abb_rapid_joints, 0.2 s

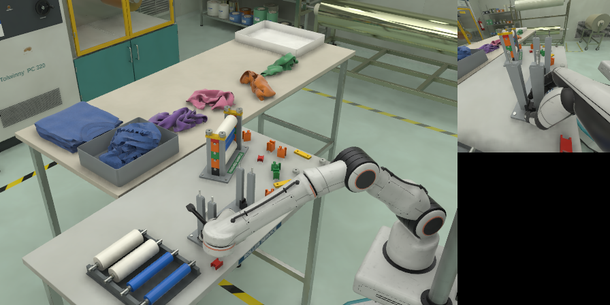R joints -51 43 71 -83 110 139, 631 348 39, 62 -12 -78, -17 -99 2, 33, tips 21 39 177, 34 94 178, 9 94 178, -14 58 90, -31 57 81. Torso joints 388. Base. Camera -39 1300 1103, 44 -71 -54, -85 -53 0
MoveAbsJ [-50.7,43.0,71.1,-83.3,110.4,138.5], vmax, fine, tool0;
g_MoveTo 33.1;
Set_thumb [21.4,39.3,176.8];
Set_index [33.7,93.9,177.9];
Set_middle [8.9,93.6,178.2];
Set_ring [-13.9,58.0,90.2];
Set_little [-31.3,56.8,80.7];
Set_torso [387.5];
Set_base [0.0,0.0,0.0];

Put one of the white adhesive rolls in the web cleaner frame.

g_MoveTo 33.0;
Set_thumb [21.4,39.5,176.8];
Set_index [33.7,94.2,177.8];
Set_ring [-13.9,57.7,92.9];
Set_little [-30.1,56.7,82.7];
